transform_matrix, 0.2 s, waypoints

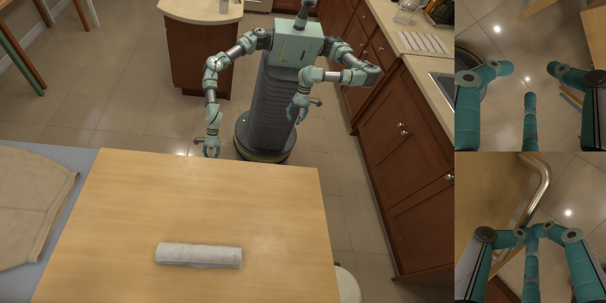R 705 -414 761, 51 0 -86, -86 0 -51, 0, tips 0 -1 136, 6 5 143, -5 6 143. L 489 20 913, 38 0 -93, 93 0 38, 50, tips 0 33 146, 28 -16 147, -28 -16 146. Base. Camera 1407 -349 1848, -58 1 -82, -8 99 7
right matrix: -0.002 -0.860 0.510 0.705 -1.000 0.004 0.004 -0.414 -0.005 -0.510 -0.860 0.761; gripper: 0.000; thumb: 0.000 -0.001 0.136; index: 0.006 0.005 0.143; middle: -0.005 0.006 0.143
left matrix: 0.001 0.926 0.377 0.489 1.000 -0.003 0.003 0.020 0.004 0.377 -0.926 0.913; gripper: 0.050; thumb: 0.000 0.033 0.146; index: 0.028 -0.016 0.147; middle: -0.028 -0.016 0.146
base: 0.000 0.000 0.000

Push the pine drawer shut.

right matrix: -0.003 -0.860 0.511 0.706 -1.000 0.003 -0.001 -0.416 -0.001 -0.511 -0.860 0.762; gripper: 0.017; thumb: 0.000 0.009 0.130; index: -0.017 -0.012 0.122; middle: 0.017 -0.012 0.122
left matrix: 0.001 0.927 0.375 0.491 1.000 -0.003 0.003 0.019 0.004 0.375 -0.927 0.912; middle: -0.029 -0.016 0.146
